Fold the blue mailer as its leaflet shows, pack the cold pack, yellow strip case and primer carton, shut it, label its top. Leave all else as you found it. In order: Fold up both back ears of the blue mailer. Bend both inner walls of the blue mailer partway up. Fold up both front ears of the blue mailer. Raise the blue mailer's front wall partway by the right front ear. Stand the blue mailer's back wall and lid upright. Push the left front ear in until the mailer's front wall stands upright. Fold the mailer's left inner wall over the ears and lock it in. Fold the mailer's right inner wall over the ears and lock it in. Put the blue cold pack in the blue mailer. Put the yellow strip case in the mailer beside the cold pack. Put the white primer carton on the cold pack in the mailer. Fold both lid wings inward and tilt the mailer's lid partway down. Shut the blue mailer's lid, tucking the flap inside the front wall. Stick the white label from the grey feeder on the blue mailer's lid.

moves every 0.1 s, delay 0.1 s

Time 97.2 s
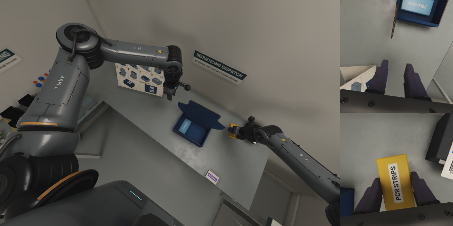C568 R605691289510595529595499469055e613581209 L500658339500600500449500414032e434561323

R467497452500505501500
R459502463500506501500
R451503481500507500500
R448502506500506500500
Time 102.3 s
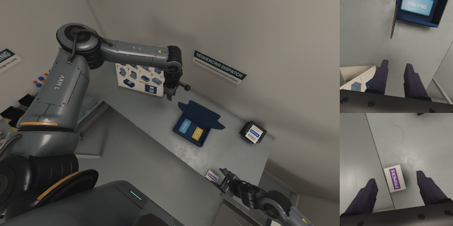C568 R570698222476595519561500579076e618583160 L500659339500600500449500414032e435561323

R500517499500499500500
hold
hold
hold
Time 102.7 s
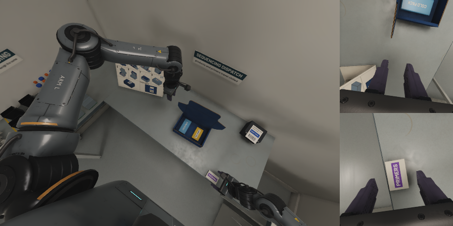C568 R570702221475595519560500580076e618585162 L500659339500600500449500414032e435561323

R500500501
hold
R500500501
R500500501
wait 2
R499514501500500500497
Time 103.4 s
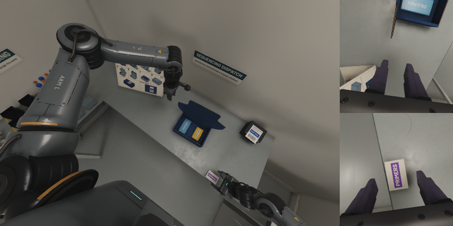C568 R570702222475595519560500580076e618585162 L500658339500600500449500414032e435561323

R497528502500501500496
R496531501
R498526500
R500518499500500500497
